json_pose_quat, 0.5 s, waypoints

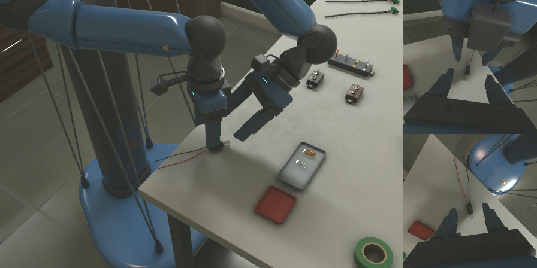R 310 -105 61, 0 0 -100, -80 59 0, 57. L 346 -56 64, -44 -60 -67, -80 60 0, 72. Camera 665 -606 708, -41 55 -73, 82 57 -3
{"right": {"position": [0.310, -0.105, 0.061], "rotation": [0.001, 0.451, -0.893, 0.002], "gripper": 0.057}, "left": {"position": [0.346, -0.056, 0.064], "rotation": [0.364, 0.411, -0.816, 0.183], "gripper": 0.072}}

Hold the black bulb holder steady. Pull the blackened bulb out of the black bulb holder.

{"right": {"position": [0.317, -0.101, 0.014], "rotation": [0.001, 0.454, -0.891, 0.002], "gripper": 0.034}, "left": {"position": [0.339, -0.071, 0.020], "rotation": [0.363, 0.414, -0.814, 0.185], "gripper": 0.058}}
